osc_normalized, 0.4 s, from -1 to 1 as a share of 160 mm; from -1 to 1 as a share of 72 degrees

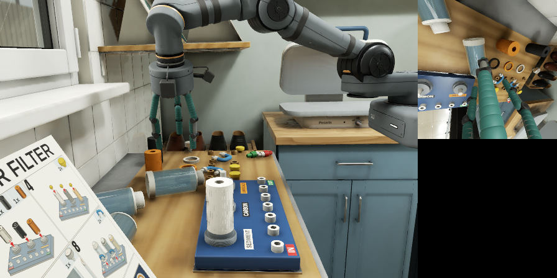R 690 103 998, 2 -28 -96, 87 -47 15, 82. Base. Camera 545 945 1207, 7 -97 -24, -100 -7 -3

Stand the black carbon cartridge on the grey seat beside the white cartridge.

[0.284, -0.648, -0.045, -0.140, -0.032, 0.191, -0.28, 0.000, 0.000, 0.000]
